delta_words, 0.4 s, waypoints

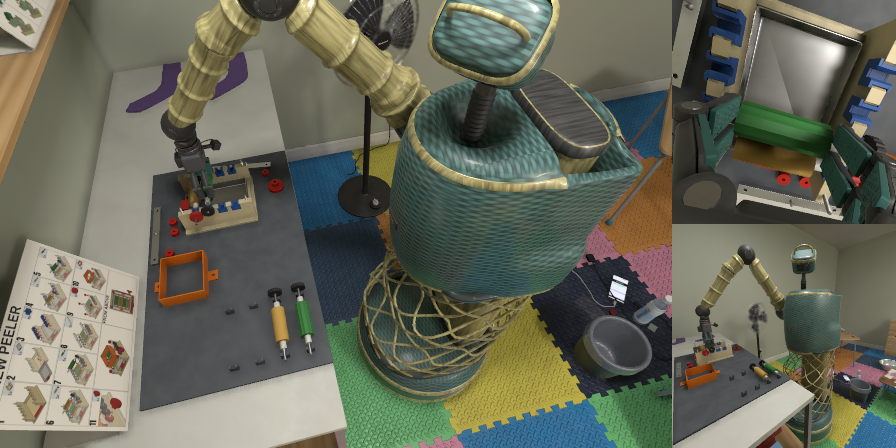R -441 890 818, 0 100 0, 23 0 -97, 92. Base. Camera 1012, -3 81 59, 100 4 0

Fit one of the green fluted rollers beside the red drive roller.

R down 10 near 1 close 11 B500500500
